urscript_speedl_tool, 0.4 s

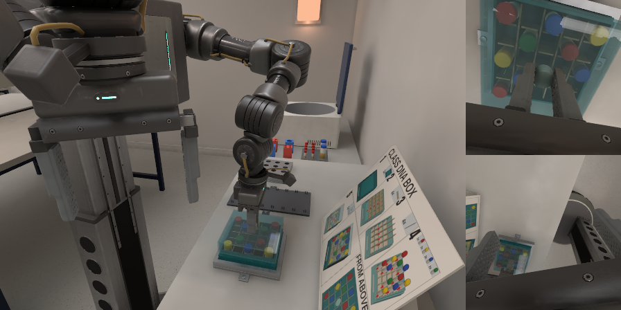R -107 150 248, 0 100 0, -98 0 -22, 110. L 39 445 586, 0 100 0, -28 0 -96, 21. Base. Camera 1391, -1 39 92, 100 3 0

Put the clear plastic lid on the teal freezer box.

speedl(in_tool([0.000, 0.000, 0.000, 0.00, 0.00, 0.00]), a=5) # right
rq_move(0) # right
speedl(in_tool([0.000, 0.000, 0.047, 0.00, 0.00, 0.00]), a=5) # left
rq_move(255) # left
set_base([0.000, 0.000, 0.000])
